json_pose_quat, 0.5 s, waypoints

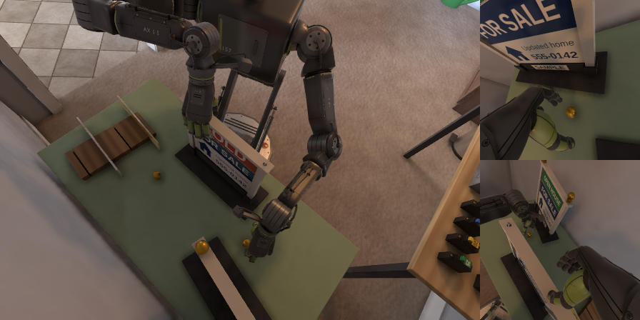R 403 39 378, -23 10 -97, 97 12 -22, 51, tips 15 14 124, 21 80 126, 4 79 125, -13 80 122, -27 82 110. L 596 278 96, -28 -13 -95, -94 -17 30, 76, tips 15 -2 125, 24 -93 126, 6 -92 125, -10 -40 66, -21 -39 59. Base. Camera 756 210 961, -43 -8 -90, -38 92 10
{"right": {"position": [0.403, 0.039, 0.378], "rotation": [0.123, -0.664, -0.737, 0.040], "gripper": 0.051, "thumb": [0.015, 0.014, 0.124], "index": [0.021, 0.080, 0.126], "middle": [0.004, 0.079, 0.125], "ring": [-0.013, 0.080, 0.122], "little": [-0.027, 0.082, 0.110]}, "left": {"position": [0.596, 0.278, 0.096], "rotation": [0.141, 0.761, -0.629, -0.069], "gripper": 0.076, "thumb": [0.015, -0.002, 0.125], "index": [0.024, -0.093, 0.126], "middle": [0.006, -0.092, 0.125], "ring": [-0.010, -0.040, 0.066], "little": [-0.021, -0.039, 0.059]}, "base": [0.000, 0.000, 0.000]}

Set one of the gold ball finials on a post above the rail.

{"right": {"position": [0.415, -0.007, 0.366], "rotation": [0.257, -0.450, -0.855, -0.027], "thumb": [0.015, 0.013, 0.124]}, "left": {"position": [0.608, 0.269, 0.076], "rotation": [0.131, 0.735, -0.655, -0.113], "thumb": [0.015, -0.001, 0.125], "middle": [0.006, -0.093, 0.125], "ring": [-0.010, -0.041, 0.066]}}
